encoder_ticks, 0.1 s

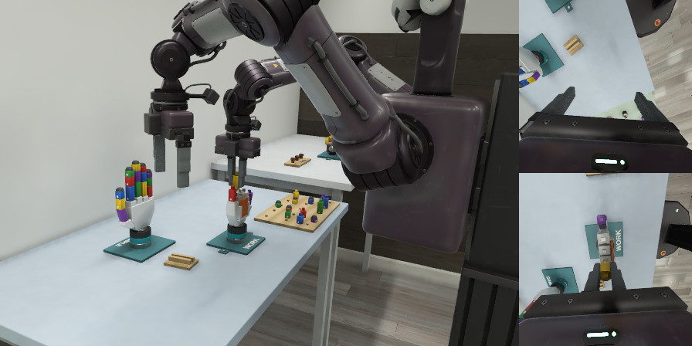R joints 126 3 -118 83 -69 38 69, 506 8 179, 0 0 -100, -99 -14 0, 17. L joints 160 43 -147 105 -81 43 -163, 443 311 270, 0 -1 -100, -91 41 0, 110. Torso joints 626. Base. Camera -105 860 466, 52 -82 -24, -84 -54 5
3478,2088,701,2987,1260,2484,2835,17,3871,2539,378,3245,1130,2536,191,110,626,0,0,2048

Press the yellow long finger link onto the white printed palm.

3469,2090,700,2990,1265,2473,2838,0,3871,2539,379,3245,1130,2536,192,110,626,0,0,2048
